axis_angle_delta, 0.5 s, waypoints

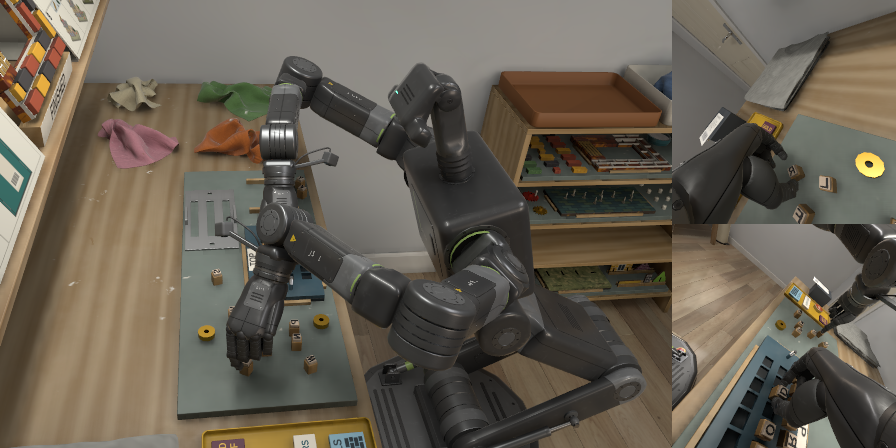R 436 7 53, 0 0 -100, 5 100 0, 5, tips 15 32 124, 16 60 125, 7 45 63, -10 42 56, -22 42 51. L 535 272 62, 0 0 -100, -53 -85 0, 18, tips 15 -23 124, 15 -71 126, 7 -43 74, -10 -40 66, -21 -39 59. Base. Camera 592 1049 894, -19 -79 -58, -98 18 8

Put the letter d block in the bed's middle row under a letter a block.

right position: 0.0 0.0 -0.3; rotation: 0.64 0.09 0.76 0.1; gripper: 0.0; thumb: 0.1 0.6 -0.2; index: 0.1 -0.6 -0.2; middle: 0.0 0.0 0.0; ring: 0.0 -0.1 0.0; little: 0.1 0.0 0.1
left position: 0.0 0.0 -0.5; gripper: 1.4; thumb: 0.0 -0.5 0.0; index: 0.0 0.6 0.0; middle: 0.0 0.0 0.0; ring: 0.0 0.0 0.0; little: 0.0 0.0 0.0
base: 0.0 0.0 0.0
